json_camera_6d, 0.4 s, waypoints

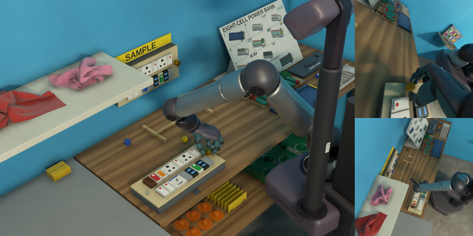R 108 112 1736, 6 82 57, 97 -18 17, 25, tips 11 28 123, 24 67 125, 7 68 125, -10 41 63, -22 39 57. Base. Camera 1148, -5 -82 -57
{"arm": {"position": [0.108, 0.112, 1.736], "rotation": [-0.240, -0.544, 0.804, 0.969, -0.181, 0.166], "gripper": 0.025, "thumb": [0.011, 0.028, 0.123], "index": [0.024, 0.067, 0.125], "middle": [0.007, 0.068, 0.125], "ring": [-0.010, 0.041, 0.063], "little": [-0.022, 0.039, 0.057]}, "base": [0.000, 0.000, 0.000]}

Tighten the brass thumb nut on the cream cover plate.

{"arm": {"position": [0.106, 0.105, 1.734], "rotation": [-0.764, -0.339, 0.549, 0.643, -0.465, 0.608], "gripper": 0.027, "thumb": [0.016, 0.026, 0.124], "index": [0.024, 0.068, 0.125], "middle": [0.007, 0.068, 0.125], "ring": [-0.010, 0.041, 0.065], "little": [-0.021, 0.039, 0.059]}, "base": [0.000, 0.000, 0.000]}
